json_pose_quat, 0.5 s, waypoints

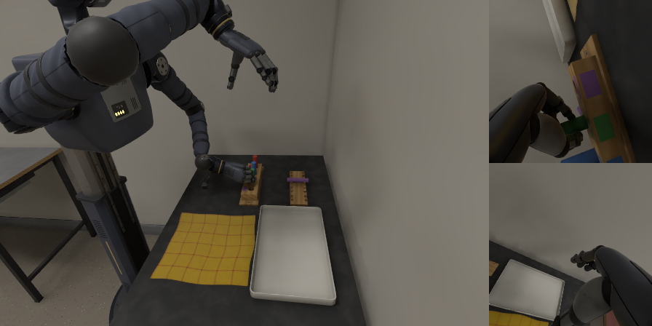R 506 54 524, 0 0 -100, 100 0 0, 96, tips 15 -12 123, 21 106 124, 4 106 125, -13 107 122, -28 104 102. L 407 298 66, 51 73 -45, -83 56 -2, 9, tips 16 -29 124, 15 -62 126, 6 -45 63, -10 -43 57, -22 -42 51. Camera 714 -588 685, -31 81 -50, 95 32 -7
{"right": {"position": [0.506, 0.054, 0.524], "rotation": [0.000, -0.707, -0.707, 0.001], "gripper": 0.096, "thumb": [0.015, -0.012, 0.123], "index": [0.021, 0.106, 0.124], "middle": [0.004, 0.106, 0.125], "ring": [-0.013, 0.107, 0.122], "little": [-0.028, 0.104, 0.102]}, "left": {"position": [0.407, 0.298, 0.066], "rotation": [0.467, -0.402, 0.751, 0.238], "gripper": 0.009, "thumb": [0.016, -0.029, 0.124], "index": [0.015, -0.062, 0.126], "middle": [0.006, -0.045, 0.063], "ring": [-0.010, -0.043, 0.057], "little": [-0.022, -0.042, 0.051]}}

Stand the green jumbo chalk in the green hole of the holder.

{"left": {"position": [0.408, 0.298, 0.064], "gripper": 0.014, "thumb": [0.016, -0.025, 0.125], "index": [0.015, -0.066, 0.126], "little": [-0.021, -0.042, 0.051]}}
